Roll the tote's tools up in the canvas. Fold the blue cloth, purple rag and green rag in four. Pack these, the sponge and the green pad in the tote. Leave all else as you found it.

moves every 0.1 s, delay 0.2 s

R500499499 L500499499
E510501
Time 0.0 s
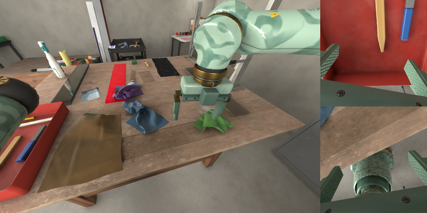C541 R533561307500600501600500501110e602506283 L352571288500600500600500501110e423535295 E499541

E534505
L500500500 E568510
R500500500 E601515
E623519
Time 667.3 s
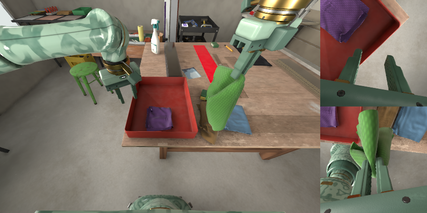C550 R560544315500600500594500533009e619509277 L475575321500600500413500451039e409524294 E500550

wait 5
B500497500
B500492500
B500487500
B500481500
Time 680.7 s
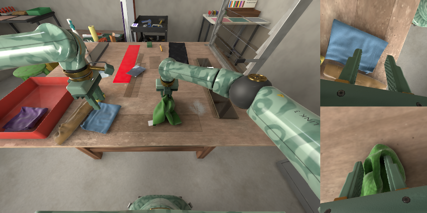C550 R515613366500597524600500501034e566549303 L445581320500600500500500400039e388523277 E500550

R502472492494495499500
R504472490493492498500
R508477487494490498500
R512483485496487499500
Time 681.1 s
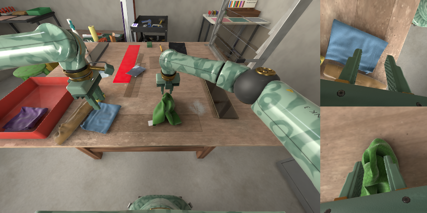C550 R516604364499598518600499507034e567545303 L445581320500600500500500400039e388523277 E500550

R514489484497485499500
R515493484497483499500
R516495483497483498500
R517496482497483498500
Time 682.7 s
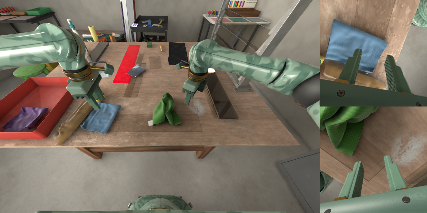C550 R541593337499600502555499583034e600541296 L445581320500600500500500400039e388523277 E500550

R502499498
R500500499500500500500
hold
hold
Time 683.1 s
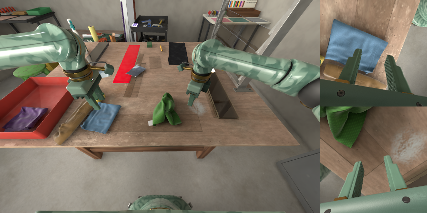C550 R543592335500600500550500587034e603541294 L445581320500600500500500400039e388523277 E500550

R499500499500498500500 L506501500
R498502497500496500500 L513504500500500499500
R496504495500494501500 L521507501
R495504494500492501500 L526508501500499499500
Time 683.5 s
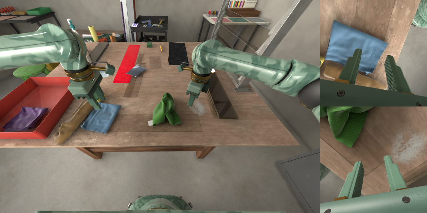C550 R543593335500600501548500588034e603541294 L447582320500600500500500400039e388523277 E500550

R494504494500491501500 L529509502501499498500
R494505494500491502500 L529509502
R494505493500492502500 L529510502500500498500
R494505493501492502500 L530510502
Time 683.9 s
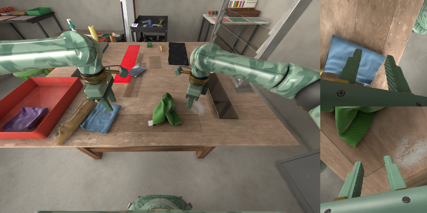C550 R540595333498600500538500593034e603543294 L457585321502600500501500400039e394524283 E500550

R494504494501491501500 L529510501500499498500
R494505494500491501503 L529509501
R494505494500491501500 L529509502500499498500
R495505494500491502500 L529510502
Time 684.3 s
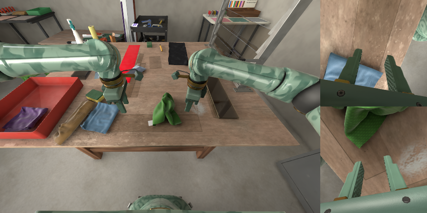C550 R538597330496600501526500597034e603545294 L469590322504600500502500400039e402526290 E500550

R495505494500491502500 L529510502501499498500
R495505495500492501500 L529510501
R495506495501493501500 L527512501501500498500
R495508494501495501500 L526515501500500498500
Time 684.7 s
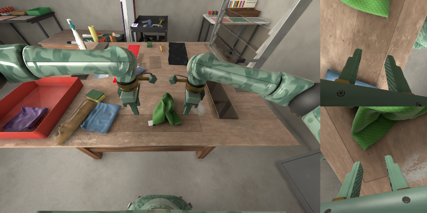C550 R536599328494600500513501599037e603548294 L482594323506600500503500400039e411528296 E500550

R494511493500497501500 L524518501
R494512494 L523519500
R495514495 L522520500
R496513496 L521520500
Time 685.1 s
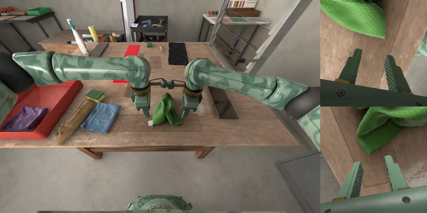C550 R533603326493600500507501600037e602551293 L492601324507600500503500400039e420532300 E500550

R497510497 L517517500
R498507497 L512512500
R499504498 L506505500
L502502500
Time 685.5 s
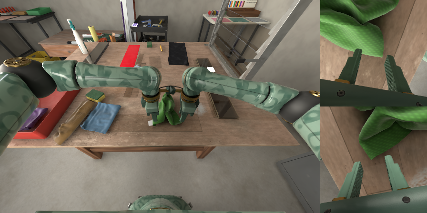C550 R532608324493600500507501600037e601555293 L500609324507600500503500400039e429538302 E500550

hold
hold
R500501500 L501501499
R499504499 L501504498
R498508499 L502508497
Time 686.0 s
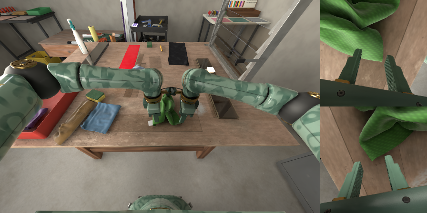C550 R532609324493600500507501600037e601555293 L501610324507600500503500400039e430539302 E500550

R498511498 L503510496
R498512498 L503512497
R498511498 L503512497
R499511499 L502513498
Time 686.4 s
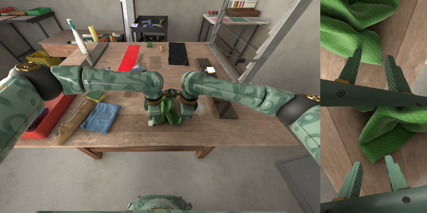C550 R531613324493600500507501600037e600558293 L502613323507600500503500400039e431542302 E500550

R499511499 L501512499
R500510500 L500510499
R500507500 L500507500
R500503499
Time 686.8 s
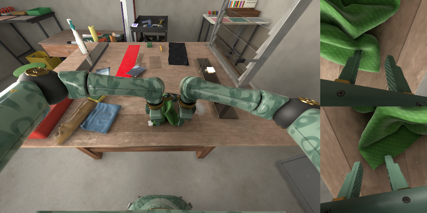C550 R531617324493600500507501600037e600560292 L503618323507600500503500400039e432545302 E500550

hold
hold
hold
hold
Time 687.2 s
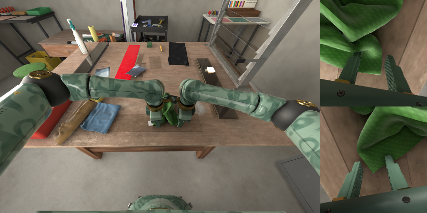C550 R531619324493600500507501600037e599562292 L503620323507600500503500400039e433546302 E500550

R500500500 L500500499
R500501500 L500501499
L500502499
R500501499
R500501499 L500501500
R500502499 L500502499
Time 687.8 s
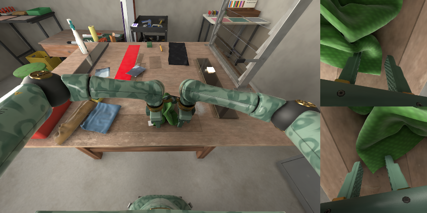C550 R531620324493600500507501600037e599562292 L503621323507600500503500400039e433546302 E500550

hold
R499502500500500500494 L500502499500500500492
R500502501 L500502501
R500501502499500500490 L500501502499500500488
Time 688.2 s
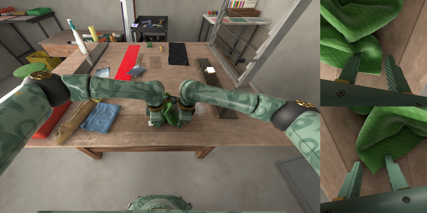C550 R531620324493600500507500600032e599562292 L503621323507600501503501400038e433547302 E500550

R500501503499500500490 L500501503
R500501503500500500496 L500502504500500500490
R500502504 L500502504500500500490
R500501504500500500493 L500501503500500500497
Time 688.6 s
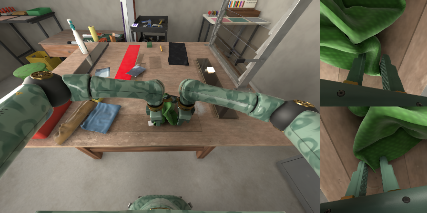C550 R531620325493600500507501600018e599562292 L503621324507600500503500400016e433547302 E500550

R500501504 L500501504
R500502504500500500496 L499502504500500500495
R501501504 L499502504
R500501503500500500495 L499502504
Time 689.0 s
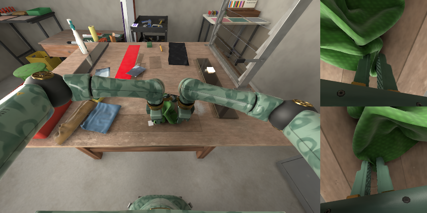C550 R531620327493600500507500600005e598562292 L503621325507600501503500400006e434547302 E500550

R500501503 L500502504
R500501502
R500502502
R500501501 L499501501
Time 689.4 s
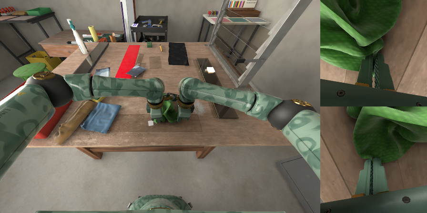C550 R531620328493600500507500600001e598562293 L503621327507600500503500400006e434547303 E500550

hold
L499502501
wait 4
R500498500 L500499500
R500494500 L499494500
R501488500 L499489500
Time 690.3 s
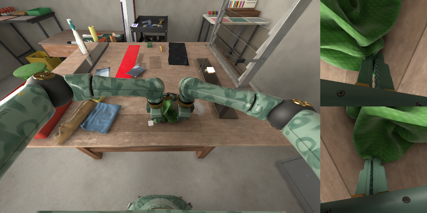C550 R531620328493600500507500600001e597562293 L503621327507600500503500400006e434547303 E500550

R501484500 L498484500500500500495
R502483499 L497483500
R504483500500499499500 L495483500500500501500
R506484500500499498500 L493484500
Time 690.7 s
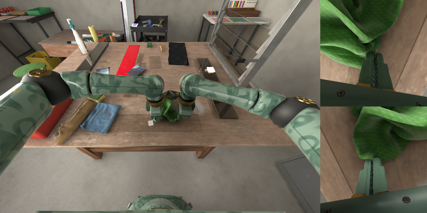C550 R531615328493600500507500600001e598558293 L502616327507600500503500400003e433543303 E500550

R507484500500499498500 L492484500500501502500
R508485500500498498500 L491484500
R508485500 L491485500500501502500
R507485500499499499500 L491485500
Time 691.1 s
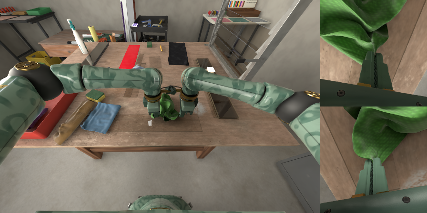C550 R533609328495600500506500600001e600555294 L500610327506600500503500400003e431540302 E500550

R507484500500499498500 L491485500500500502500
R507485499500498498500 L491484500500500502500
R508485499500498498500 L491485500500501502500
R508485500 L491485500500501502500
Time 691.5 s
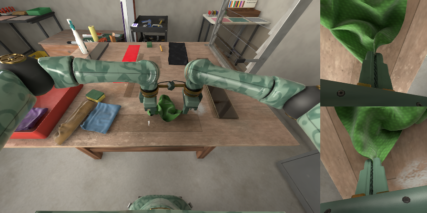C550 R536603328497600500504500600001e601550294 L496604327504600500502500400003e428535302 E500550

R507485500500499499500 L491485500
R506488500500499499500 L493487500500500501500
R504491500500499499500 L495491499499501501500
R502495500
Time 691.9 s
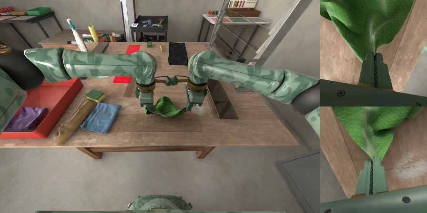C550 R539597328499600500501500600001e603546294 L493598328501600500501500400003e426531301 E500550

L499498500500500501500
hold
hold
hold
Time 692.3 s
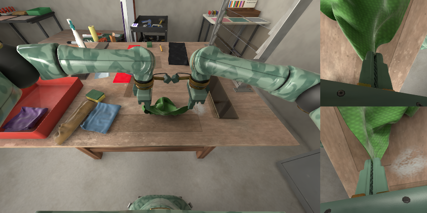C550 R540595328499600500501500600001e604544294 L491596328500600500500500400003e425529301 E500550

hold
R501494501 L499495501
R502488503 L498488503
R503481506500499499500 L497480506
R503476508 L496476508
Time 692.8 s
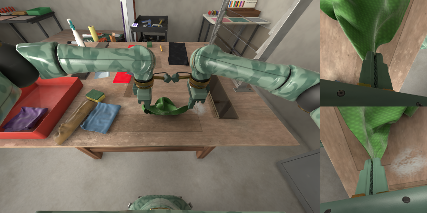C550 R541593329499600500501500600001e604544294 L491594328500600500501500400003e425529301 E500550

R504473509 L496474509
R504473509 L496473509
R504473508 L497473508
R503473507 L497473507
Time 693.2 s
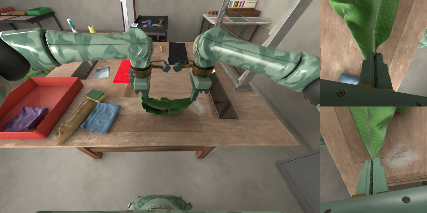C550 R542582333500600500500500600001e603536295 L489583332500600500501500400003e425522300 E500550

R503473505 L497473505
R503472504 L497472504
R503471502 L497471502
R502471501 L498471501
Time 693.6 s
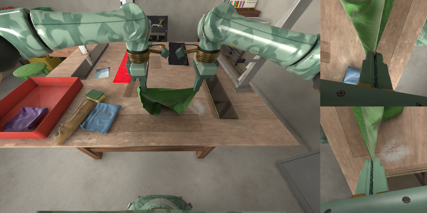C550 R543572335500600500500500600001e602530295 L489573334501600500501500400003e425518299 E500550

R502472500 L498471500
R502472500 L497472500
R502472500 L497472499
R502472500 L498472500
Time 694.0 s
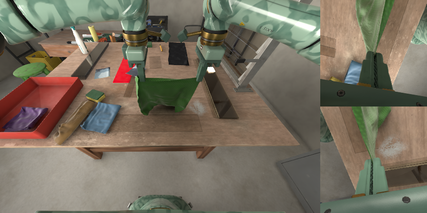C550 R543560336499600500500500600001e601522294 L489561335501600500500500400003e427511297 E500550

R503472500 L498471500
R503472500 L498472500
R502477500 L497477499
R502483500 L497484499
